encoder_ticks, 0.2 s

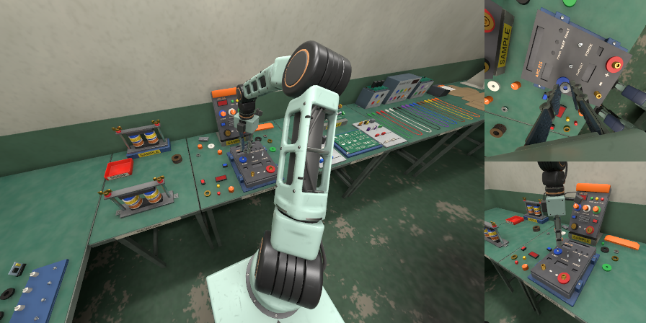R joints 37 41 33 88 -24 59 -124, 559 -142 140, -1 0 -100, -81 -58 0, 23. Torso joints 325. Base. Camera -5 105 682, 64 -26 -72, -37 -93 0
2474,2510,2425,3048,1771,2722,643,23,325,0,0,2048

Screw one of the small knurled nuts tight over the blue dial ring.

2467,2524,2433,3061,1758,2700,621,10,325,0,0,2048
